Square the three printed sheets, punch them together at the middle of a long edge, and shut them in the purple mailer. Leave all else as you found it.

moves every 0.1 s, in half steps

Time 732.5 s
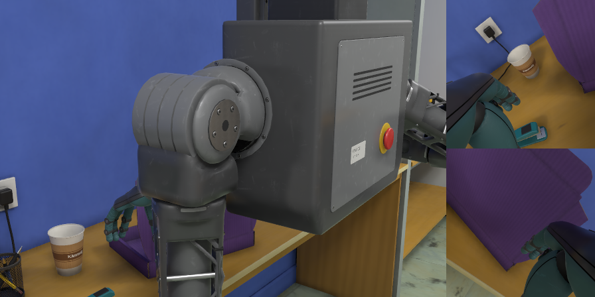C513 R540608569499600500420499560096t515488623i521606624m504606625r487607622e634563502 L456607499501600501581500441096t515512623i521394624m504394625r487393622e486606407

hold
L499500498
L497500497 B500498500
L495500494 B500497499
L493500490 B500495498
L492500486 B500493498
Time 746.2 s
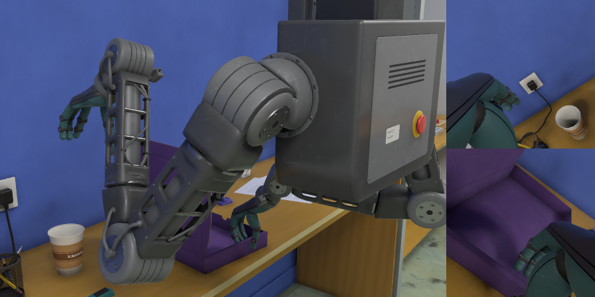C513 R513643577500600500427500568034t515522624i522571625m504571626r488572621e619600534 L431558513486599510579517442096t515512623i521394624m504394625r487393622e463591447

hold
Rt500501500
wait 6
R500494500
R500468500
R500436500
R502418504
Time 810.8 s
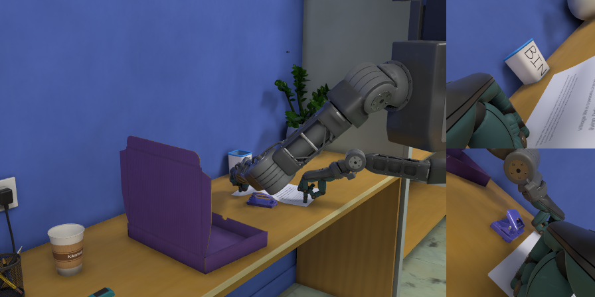C513 R571650681466594507408466519000t521543581i518545624m506543574r490540566e698615653 L518651709491590543518544412000t521456580i517450625m506457574r490460566e532595580

Ri499506502 L513508490
Ri499506502 L514508492i501506498
Ri499506502 L514508492
Ri499506501 L514510492i501506498
L513510490
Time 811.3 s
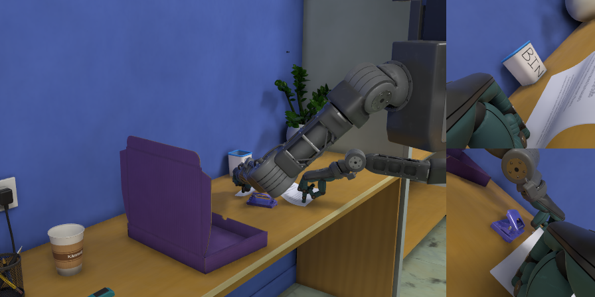C513 R571650681466594507408466519000t521544581i517549625m506543574r490540566e698615653 L520650708491590543518544412000t521456580i517452625m506457574r490460566e533596578

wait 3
Ri499506501
hold
R501506493 L500510491
R499506489 L499510487
R496506486 L497510484
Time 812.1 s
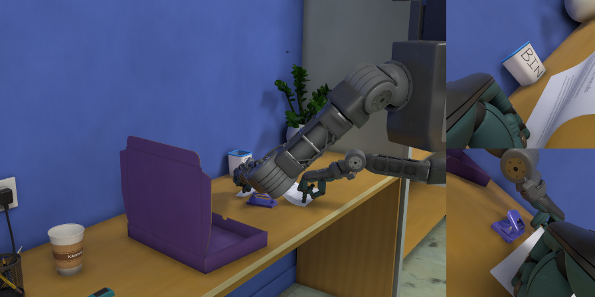C513 R571650681466594507408466519000t521544581i517549625m506543574r490540566e698616653 L520650707491590544518544412000t521456580i517452624m506457574r490460566e533596577

R495506485 L494510483
R494506483i499504501 L494510483
R497506484 L494510483
R497506484 L494510483
R498506486i499503500 L493510484i500503499
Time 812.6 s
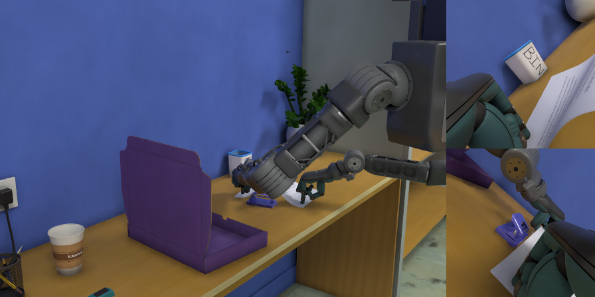C513 R569650678466594507408466519000t521544581i517550625m506543574r490540566e697616651 L519650704491590544518544412000t521456580i517453624m506457574r490460566e532596574

R497504488 L494510487
L498510490
Li500502499
Ri499505501
hold
Ri499506501 L499510494i500502499
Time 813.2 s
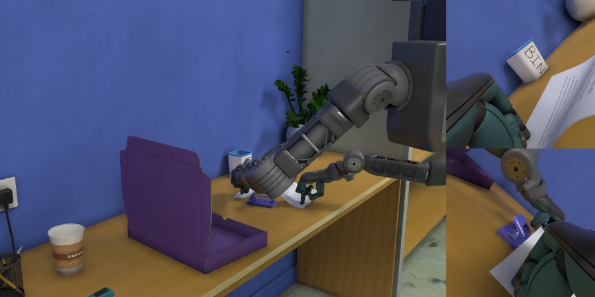C513 R569650677466594507408466519000t521544581i517548625m506543574r490540566e696616650 L518650703491590544518544412000t521456580i517454624m506457574r490460566e532595574

R502506495 L496510495
R501506493i499506501 L493510494i500502499
R501506493i499506501 L491510495i500502499
R503506492i499505501 L489510496i500499500
L489510496
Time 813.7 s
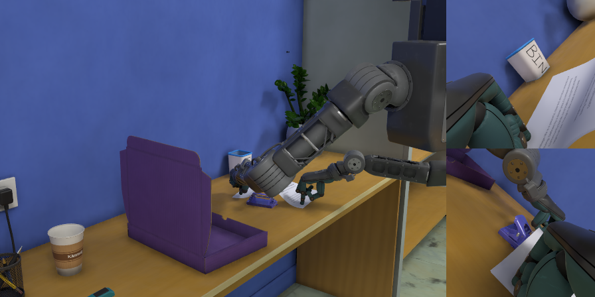C513 R569650676466594507408466519000t521544581i517550625m506543574r490540566e696616650 L517650704491590543518544412000t521457580i518456623m506457574r490460566e531594574

R504504494 L488510499i499497501
L488510499
R505506496 L488510499i499495501
R505504496 L489510501i499498500
R506504495 L489510501i499498501
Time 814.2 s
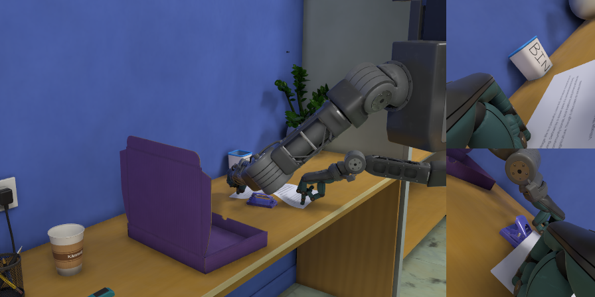C513 R569650676466594507408466519000t521544581i517551625m506543574r490540566e697617649 L515650704491590543518544412000t521457580i518455623m506457574r490460566e530593576

L489508501i499497501
L491508500
R504504498 Li499496501
hold
hold
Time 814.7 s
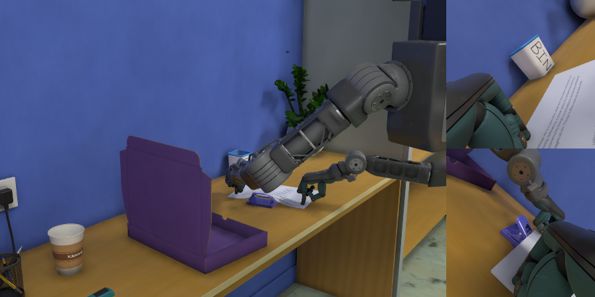C513 R570650675466594507408466519000t521544581i517551625m506543574r490540566e697617649 L513651705491590543518544412000t521456580i518455624m506457574r490460566e529592577

hold
Li499495501
L499510498
R503506503i499502500 L500510500i499494501
R504506505 L501510502
R507504506 L503510503i499493502
Li498493502
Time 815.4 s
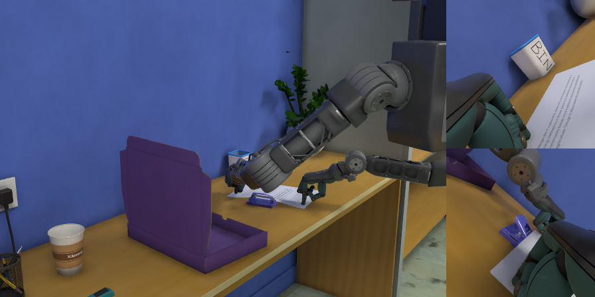C513 R570650676466594507408466519000t521544581i517550625m506543574r490540566e697616650 L513651706491590543518544412000t521456580i517453624m506457574r490460566e529592577

Ri499503500 L504508500i498492502
Li498491502
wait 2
R504504498 L503508497i498492502
R504504494 L501508493i498491502
R502504490 L499508489
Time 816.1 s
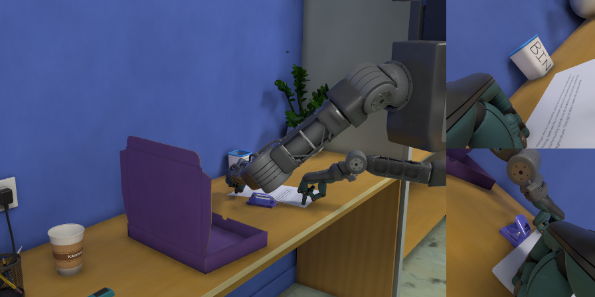C513 R570650676466594507408466519000t521544581i517551625m506543574r490540566e698617649 L514651705491590543518544412000t521456580i517450625m506457574r490460566e529592577

R501504488 L499508487i499494501
R498504486 L496508486i499494501
R497504484i500501500 L493506485
R495504485 L493506484i499497500
R495504485 L493506484
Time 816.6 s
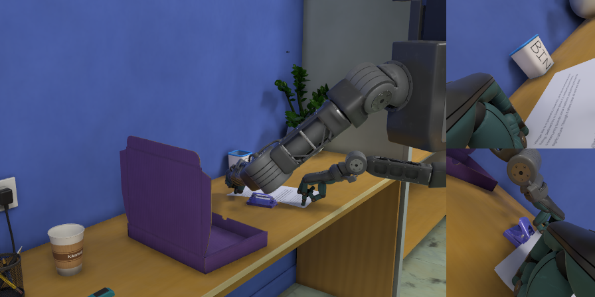C513 R570650673466594507408466519000t521544581i517551625m506543574r490540566e697617648 L513651703491590543518544412000t521456580i516447626m506457574r490460566e529592575

R496504486 L493506484i499498500
R496504486 L491506484
R496504486 L491506484i499498500
R495504485 L493506484i499498500
R495504485 L493506484
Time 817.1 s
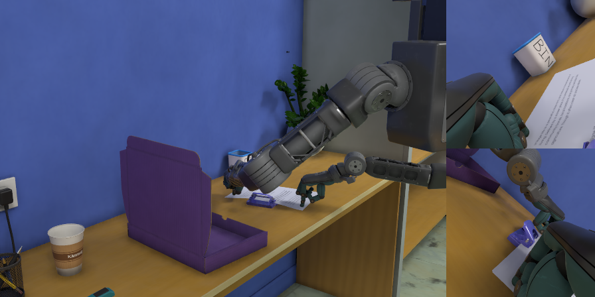C513 R568650671466594507408466519000t521544581i517550625m506543574r490540566e696617646 L511651701491590543518544412000t521456580i517449625m506457574r490460566e528591572

R496504486 L493508485
L495508489
Li499497500
R503504497i499503500
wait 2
Li499498500
hold
R502504495i499503500
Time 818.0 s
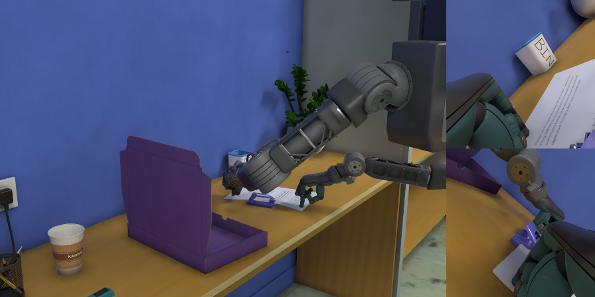C513 R567650669466594507408466519000t521544581i517550625m506543574r490540566e695618645 L511651699491590543518544412000t521456580i517449625m506457574r490460566e527591571

R501504493 L497508493
Ri499503500
R499502494i499503500 L498506490
R500500496 L499502492
R500496496 L499498494
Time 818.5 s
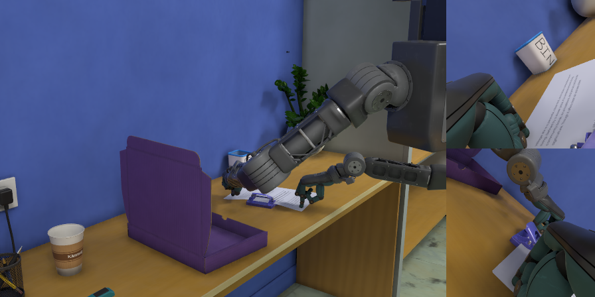C513 R567650668467594507408466519000t521544581i517550625m506543574r490540566e695618644 L510651698491590543518544412000t521456580i517450625m506457574r490460566e527590570

R501492497 L499496498i500498500
R500492500 L500496500
Ri500501500 Li500498500
Ri500499500 L500498500i500498501
Ri500501500 Li500498501
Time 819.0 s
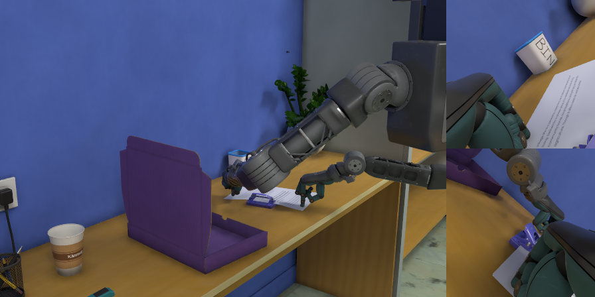C513 R567649668467594507408466519000t521544581i517547624m506543574r490540566e695618644 L510650698491590543518544412000t521456580i517452625m506457574r490460566e527590570

Ri500501500 Li500499500
Li500501500
hold
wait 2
R501498502
hold
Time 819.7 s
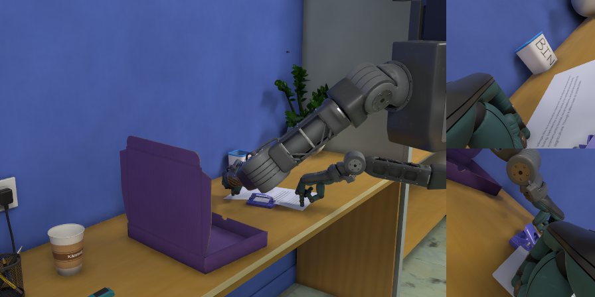C513 R567648668467594507408466519000t521544581i517548624m506543574r490540566e695618644 L510650698491590543518544412000t521456580i517452625m506457574r490460566e527590570

hold
hold
R500468500e501498513 L500468500e486482493
R502438504e505490540 L500438500e476468487
R507428521501500497500e508480571 L500420500e472462482
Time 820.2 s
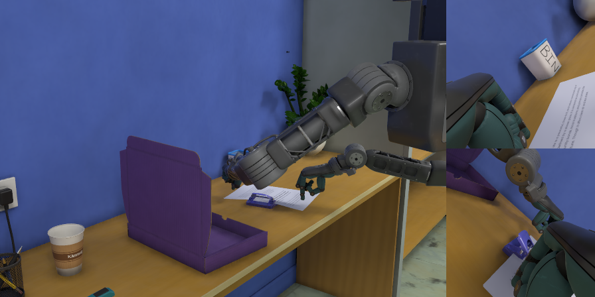C513 R568641668467594507408466519000t521544581i517548624m506543574r490540566e695617647 L510642697491590543518544412000t521456580i517452625m506457574r490460566e524587569

R518446545499502494500e511476576 L507432492
R531464567497504488500e512476569 L525448478497500499500
R540478583495504485500 L539468460495500498500
R541484591495504485500 L552486445490500498500
R543484595495506485500 L561498437490500498500
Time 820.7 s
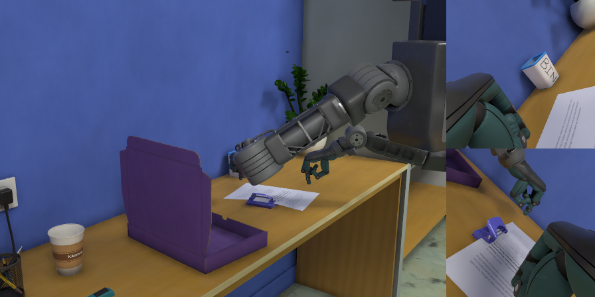C513 R576633687477597505406476523000t521544581i517548624m506543574r490540566e698611664 L519633689492592539519539410000t521456580i517452625m506457574r490460566e521582560

R541484595497506484500 L568504432490500498500
R543486595496506482500 L565506431490500498500
R540486594496506482500 L555512442490502498500
R538486588495506485500 L543520454493502499500
R525490559498504490500 L525534473
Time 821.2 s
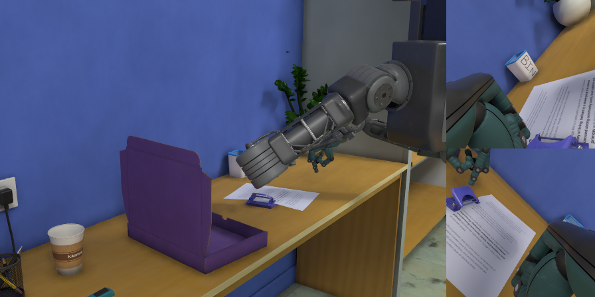C513 R587629710491600502405490528000t521544581i517548624m506543574r490540566e699604676 L532635674493594533519533408000t521456580i517452625m506457574r490460566e522580549

L511544486497500499500e509514496
R503500501 L500544491e507512501
R499500498 L494532492e506508499
L494530492e507508497
L496532491e506510499
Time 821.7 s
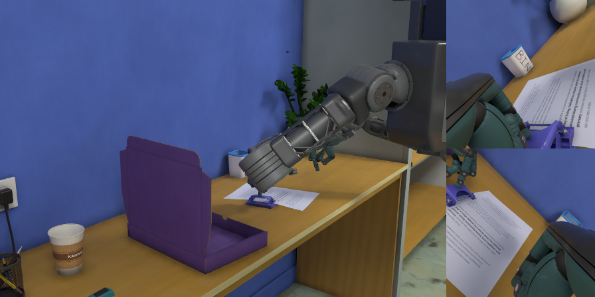C513 R587629711492600503405491528000t521544581i517548624m506543574r490540566e699602678 L533641673494594533519534408000t521456580i518454624m506457574r490460566e524582548

L496538491e506512499
L497544488e509514500
L497546488i499498501
L496550486i499497501
L496554486i499496501
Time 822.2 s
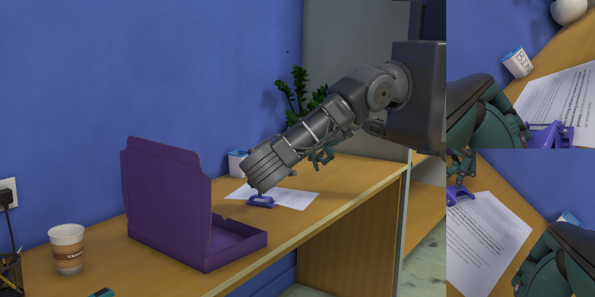C513 R587629711491600503405491528000t521544581i517548624m506543574r490540566e699603678 L532642673494594535518535408000t521456580i518455623m506457574r490460566e525583547

L496556486i499496501
L496558486
L497552488i499497501
hold
Li499495502
hold
L499554487
L499554487i498493502
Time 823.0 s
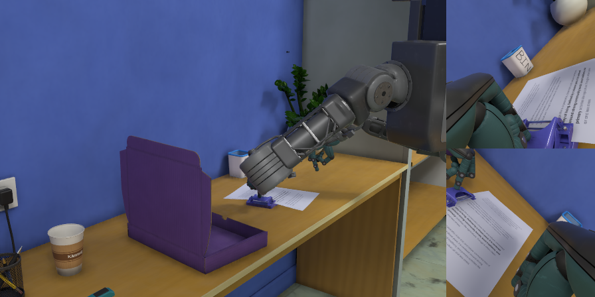C513 R587629711491600503405491528000t521544581i517548624m506543574r490540566e699603678 L532643673494593535518536408000t521457580i518456623m506457574r490460566e525583547

Li498492503
hold
R507502497 Li498489503
Li498490503
R507502497 Li497489503
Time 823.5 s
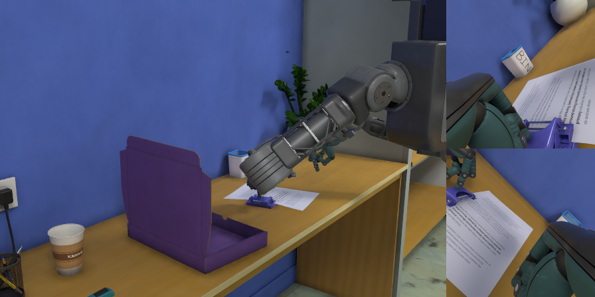C513 R587629711491600503405491528000t521544581i517548624m506543574r490540566e700603678 L532643673494593535518536408000t521456580i518455623m506457574r490460566e525583547

R505500498 Li497489504
hold
hold
L497538488i497489503
L498520490i498489503
